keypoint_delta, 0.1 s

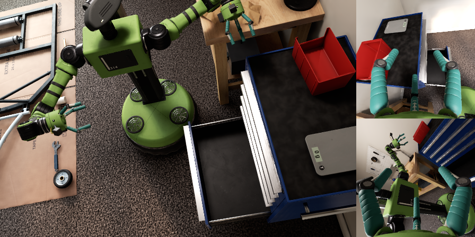R -549 1053 522, 92 16 36, 28 39 -88, 102. L 85 1039 783, 30 50 -81, -87 -21 -45, 82. Camera 2238, -15 90 40, 99 17 0

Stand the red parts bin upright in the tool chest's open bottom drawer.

R500500500 L550517502516486494496514511
